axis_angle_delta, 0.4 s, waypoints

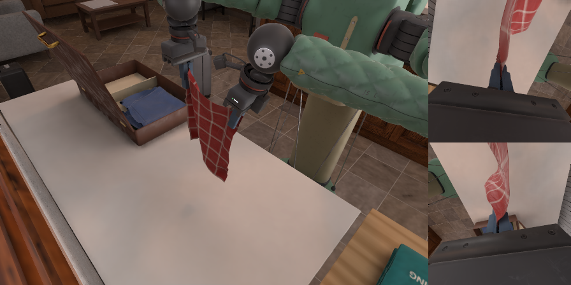R 751 -120 376, 0 2 -100, 100 -1 0, 2. L 756 65 347, 7 -30 -95, -99 -14 -3, 2. Base. Camera 1146 394 736, -52 -53 -67, -72 69 1

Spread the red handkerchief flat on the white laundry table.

right position: 0.5 -0.1 -1.3; rotation: 0.99 -0.15 -0.01 1.1; gripper: 0.0
left position: 0.4 0.7 1.2; rotation: 0.88 0.15 -0.45 16.8; gripper: 0.1
base: 0.0 0.0 0.0
